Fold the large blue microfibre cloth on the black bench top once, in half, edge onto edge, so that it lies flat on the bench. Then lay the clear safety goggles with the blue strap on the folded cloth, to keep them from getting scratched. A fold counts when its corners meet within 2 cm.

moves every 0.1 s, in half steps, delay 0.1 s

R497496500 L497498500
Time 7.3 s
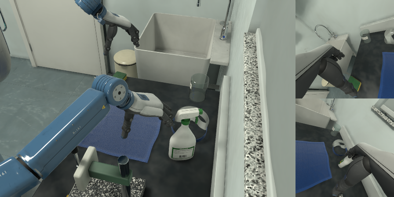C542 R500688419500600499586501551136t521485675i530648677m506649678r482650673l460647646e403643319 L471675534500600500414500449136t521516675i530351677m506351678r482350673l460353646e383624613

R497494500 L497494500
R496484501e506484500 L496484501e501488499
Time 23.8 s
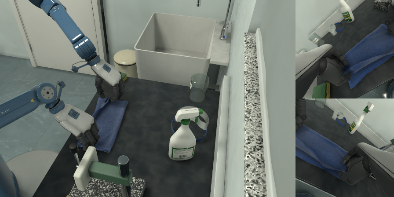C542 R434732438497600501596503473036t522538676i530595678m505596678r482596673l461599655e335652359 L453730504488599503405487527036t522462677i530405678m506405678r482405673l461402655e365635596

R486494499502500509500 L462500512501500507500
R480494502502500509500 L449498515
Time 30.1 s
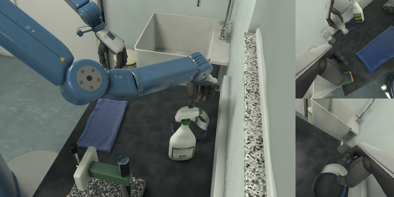C542 R556710473496599488543513590066t521523676i530610678m505611678r482610673l460614655e457619398 L455700530484599505405483527036t522462677i530405678m506405678r482405673l461402655e361605613

hold
hold
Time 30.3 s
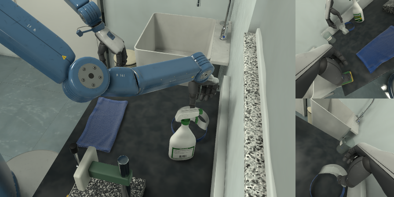C542 R557710473497599488543512590066t521523676i530610678m505611678r482610673l460614655e457619399 L455700530484599505405483527036t522462677i530405678m506405678r482405673l461402655e361605613

hold
hold
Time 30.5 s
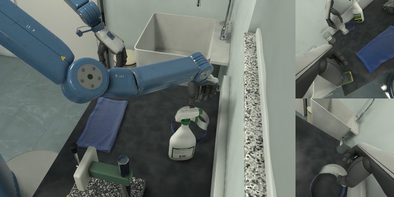C542 R556710473498599488543512590066t521523676i530610678m505611678r482610673l460614655e457619398 L455700530484599505405483527036t522462677i530405678m506405678r482405673l461402655e361605613

R497516500 L499498501
R496534498
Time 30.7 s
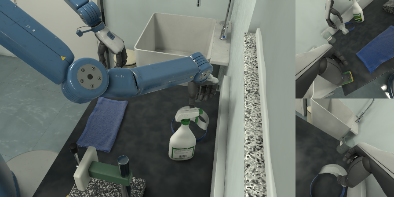C542 R556710473498599488543512590066t521523676i530610678m505611678r482610673l460614655e457619398 L455700530484599505405483527036t522462677i530405678m506405678r482405673l461402655e361605613

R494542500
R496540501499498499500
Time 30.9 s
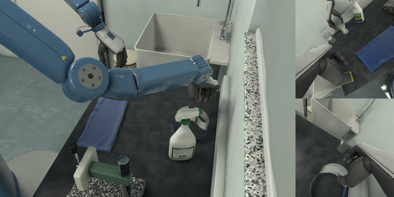C542 R556716473497599488543512590066t521523676i530610678m505611678r482610673l460614655e456620402 L455700530484599505405483527036t522462677i530405678m506405678r482405673l461402655e361605613

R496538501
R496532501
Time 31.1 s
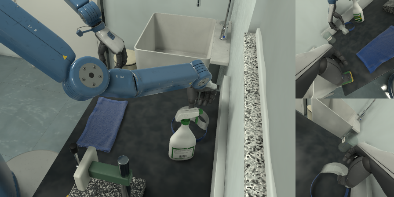C542 R556719473497599488542512590066t521523676i530610678m505611678r482610673l460614655e456621404 L455700530484599505405483527036t522462677i530405678m506405678r482405673l461402655e361605613

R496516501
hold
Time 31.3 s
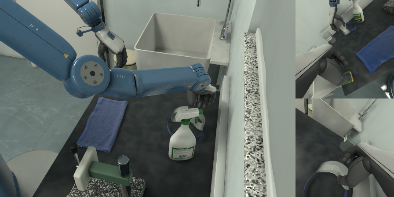C542 R556723473497599487542512590066t521523676i530610678m505611678r482610673l460614655e456621406 L455700530484599505405483527036t522462677i530405678m506405678r482405673l461402655e361605613

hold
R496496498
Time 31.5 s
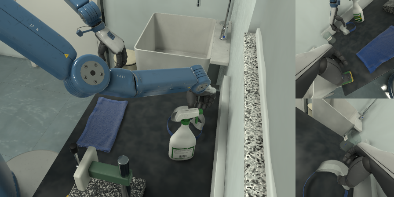C542 R556724473498599487542512590066t522523676i530610678m505611678r482610673l460614655e456622407 L455700530484599505405483527036t522462677i530405678m506405678r482405673l461402655e361605613

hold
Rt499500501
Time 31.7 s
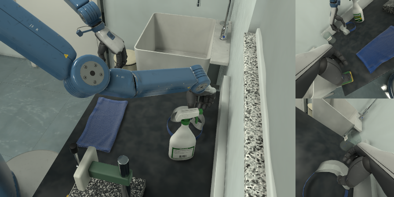C542 R556724473498599487542512590066t522523676i530610678m505611678r482610673l460614655e456622407 L455700530484599505405483527036t522462677i530405678m506405678r482405673l461402655e361605613

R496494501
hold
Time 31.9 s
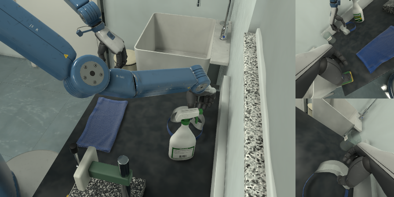C542 R556724473498599487542512590067t522522677i530610678m505611678r482610673l460614655e456622407 L455700530484599505405483527036t522462677i530405678m506405678r482405673l461402655e361605613

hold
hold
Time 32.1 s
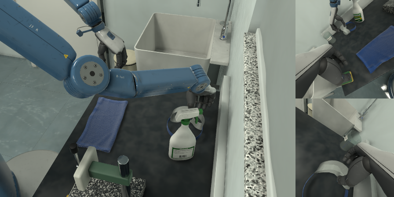C542 R556724473498599487542512590067t521522677i530610678m505611678r482610673l460614655e456622406 L455700530484599505405483527036t522462677i530405678m506405678r482405673l461402655e361605613

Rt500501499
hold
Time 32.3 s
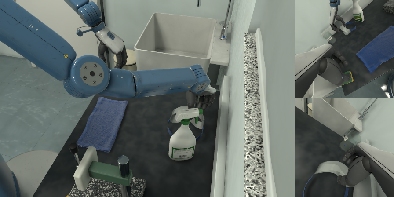C542 R556724473498599487542512590067t521522677i530610678m505611678r482610673l460614655e456622406 L455700530484599505405483527036t522462677i530405678m506405678r482405673l461402655e361605613

R489496502t500504500i500496500m500496500r500496500l501495500
R477496501500496500500t500505500i500495500m500495500r500494500l501493500
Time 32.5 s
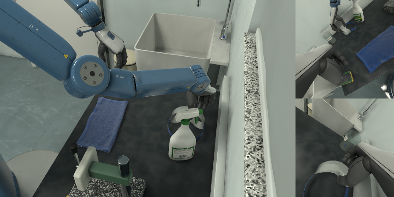C542 R556724473498599487542512590066t521523677i530610678m505611678r482610673l460614655e456622406 L455700530484599505405483527036t522462677i530405678m506405678r482405673l461402655e361605613

R472496501500494500500i500494500m500495500l500493500
R474494501500494500500t500504500i500494500m500495500r500494500l500494500
